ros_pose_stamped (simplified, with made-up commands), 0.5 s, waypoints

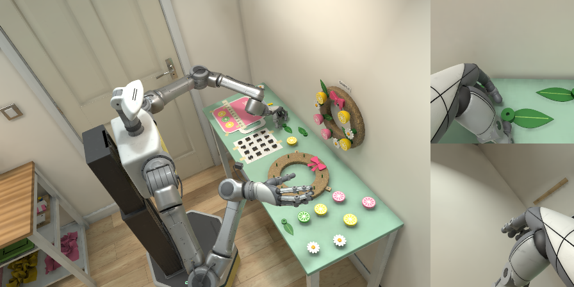R 480 -542 425, 99 -10 -8, -7 -93 36, 104, tips 9 -10 133, 25 112 135, 7 113 135, -11 113 131. L 775 114 13, 22 -33 -92, -87 -48 -4, 21, tips 15 -24 123, 17 -76 124, 7 -47 80, -11 -43 72. Base. Camera 155 -1113 1301, 13 71 -70, 90 -37 -21
right_pose: {position: {x: 0.4799, y: -0.5421, z: 0.4250}, orientation: {x: 0.727, y: 0.100, z: 0.660, w: 0.160}}
right_gripper: {position: 0.1037}
right_thumb: {thumb_x: 0.0088, thumb_y: -0.0100, thumb_z: 0.1331}
right_index: {index_x: 0.0249, index_y: 0.1122, index_z: 0.1349}
right_middle: {middle_x: 0.0065, middle_y: 0.1127, middle_z: 0.1353}
right_ring: {ring_x: -0.0114, ring_y: 0.1131, ring_z: 0.1313}
left_pose: {position: {x: 0.7755, y: 0.1143, z: 0.0130}, orientation: {x: 0.841, y: -0.501, z: 0.184, w: 0.088}}
left_gripper: {position: 0.0211}
left_thumb: {thumb_x: 0.0153, thumb_y: -0.0242, thumb_z: 0.1227}
left_index: {index_x: 0.0171, index_y: -0.0762, index_z: 0.1237}
left_middle: {middle_x: 0.0068, middle_y: -0.0468, middle_z: 0.0802}
left_ring: {ring_x: -0.0110, ring_y: -0.0433, ring_z: 0.0717}
base: {forward: 0.0000, left: 0.0000, turn_left: 0.000}

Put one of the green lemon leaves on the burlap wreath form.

right_pose: {position: {x: 0.4799, y: -0.5415, z: 0.4254}, orientation: {x: 0.726, y: 0.100, z: 0.661, w: 0.161}}
left_pose: {position: {x: 0.7786, y: 0.1080, z: -0.0016}, orientation: {x: 0.841, y: -0.501, z: 0.184, w: 0.088}}
left_gripper: {position: 0.0088}
left_thumb: {thumb_x: 0.0170, thumb_y: -0.0334, thumb_z: 0.1225}
left_index: {index_x: 0.0178, index_y: -0.0676, index_z: 0.1238}
left_middle: {middle_x: 0.0065, middle_y: -0.0468, middle_z: 0.0808}
left_ring: {ring_x: -0.0110, ring_y: -0.0426, ring_z: 0.0715}
base: {forward: 0.0001, left: 0.0002, turn_left: 0.000}
